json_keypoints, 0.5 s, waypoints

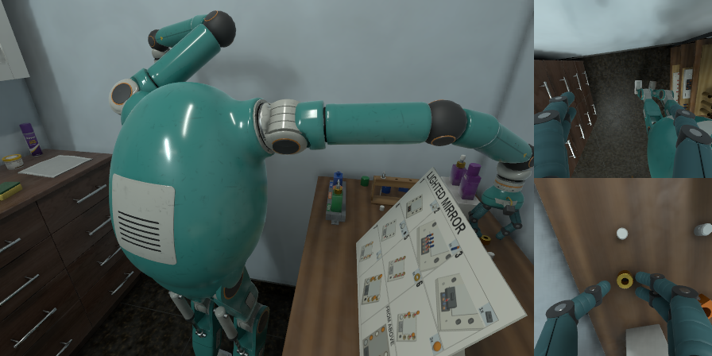R 300 -762 37, -1 0 -100, -2 100 0, 34, tips 0 -26 146, 12 25 147, -12 25 147. L 283 330 319, 0 0 -100, 0 -100 0, 126, tips 0 75 145, 12 -74 147, -12 -74 147. Base. Camera -564 -470 559, 81 38 -45, 42 -91 -3
{"right": {"points": [301.1, -762.2, 156.8, 300.9, -789.4, 36.9, 299.8, -735.4, 36.8], "thumb": [0.0, -26.1, 145.7], "index": [11.5, 25.1, 146.6], "middle": [-11.5, 24.8, 146.7]}, "left": {"points": [282.3, 330.1, 438.9, 282.6, 256.6, 319.2, 282.6, 402.7, 318.7], "thumb": [0.0, 75.1, 145.5], "index": [11.5, -74.1, 146.5], "middle": [-11.5, -74.1, 146.5]}, "base": [0.0, 0.0, 0.000]}

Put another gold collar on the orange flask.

{"right": {"points": [300.0, -762.5, 134.4, 299.8, -789.8, 14.4, 298.7, -735.9, 14.3], "thumb": [0.0, -26.2, 145.6], "index": [11.5, 25.2, 146.5], "middle": [-11.5, 24.9, 146.6]}, "left": {"points": [282.2, 330.1, 438.9, 282.6, 256.6, 319.2, 282.5, 402.7, 318.7]}, "base": [0.0, 0.1, 0.000]}
